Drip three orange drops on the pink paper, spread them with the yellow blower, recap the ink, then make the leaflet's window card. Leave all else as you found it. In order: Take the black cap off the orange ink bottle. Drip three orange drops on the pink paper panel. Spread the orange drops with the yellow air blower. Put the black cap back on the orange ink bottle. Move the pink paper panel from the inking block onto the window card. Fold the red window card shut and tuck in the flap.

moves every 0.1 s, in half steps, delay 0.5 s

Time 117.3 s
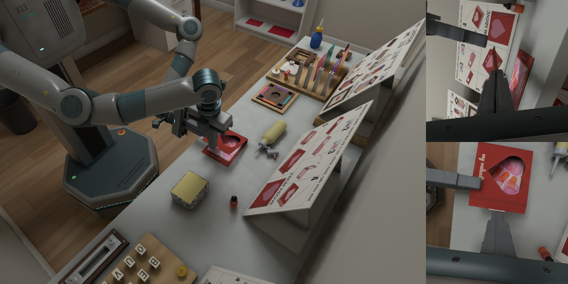C551 R497674385503600504581500442000e411617379 L497682402581500442480594472001e473635505

R497514505 L500498500
R496530507503502499500 L500500500
R496544507
R496548504 L498500499
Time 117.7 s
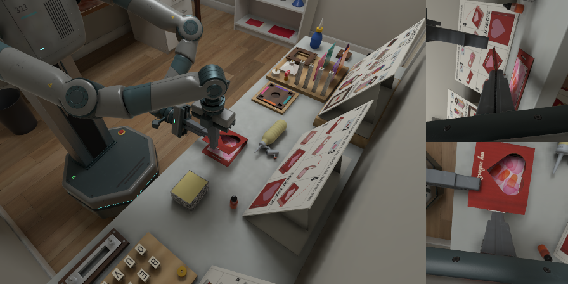C551 R498674385500600499581500442000e413615382 L497682402581500442480594472001e473635505

R496550503 L497504496506500496500
R496554503 L494508495511500492500
R496554500 L495512493516500486500
R496550500 L494518495521500484500
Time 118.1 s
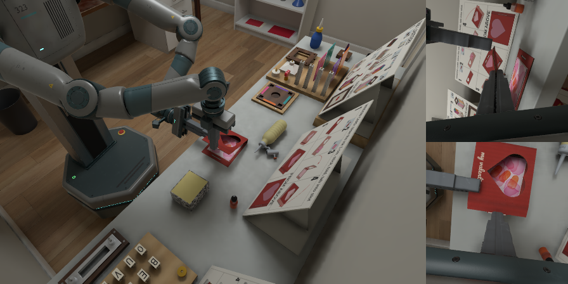C551 R498677386500600500581500441000e413616383 L497682402581500442480594472001e473635505

R496538500 L494520495522500482500
R496530500 L494520495521500484500e493498474
R495520502 L495520497521502484500
R496512503 L495516497518502487500
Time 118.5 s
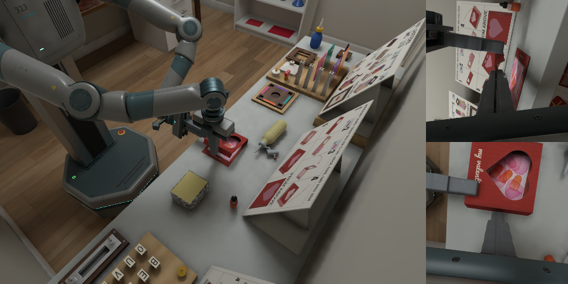C551 R498686386500600500581500441000e412619384 L497683402581500442483596477001e473635504

L496512498513502491500
R498500504
hold
hold
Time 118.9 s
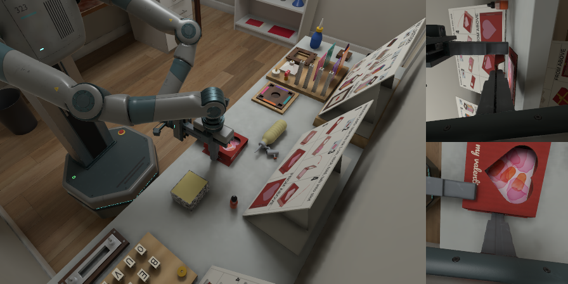C551 R498693386500600500581500441000e412622386 L497687401582500442493599489001e472635500

hold
L496500498501500498500
R498496504 L496502498504500497500
R500496504
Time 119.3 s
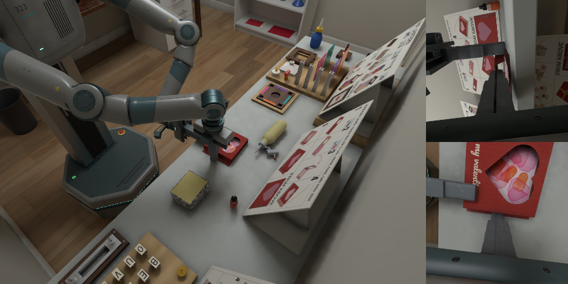C551 R498694386500600500581500441000e412622387 L497689401582500442498600497001e471635498

L496502498504502497500
R499496506
R499496506
R499496506
R499496506
